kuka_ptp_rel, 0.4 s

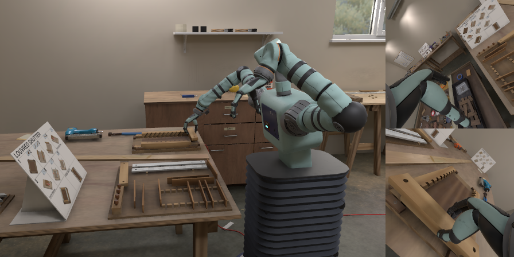R joints 49 116 -77 103 134 -24 -14, 402 -538 866, -8 7 -99, 100 3 -8, 31, tips 14 17 104, 20 61 105, 5 61 105. L joints 151 117 -91 127 146 -131 105, 342 373 1200, 0 0 -100, -94 -34 1, 81, tips 13 10 103, 18 -89 104, 3 -90 105. Torso joints 199. Base. Camera 643 1359 1441, -12 -95 -28, -99 13 0

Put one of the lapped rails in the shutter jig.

R: PTP_REL {A1 -0.74, A2 -1.03, A3 1.25, A4 -1.05, A5 -3.79, A6 -1.90, A7 4.27}
R: GRIP(16.6)
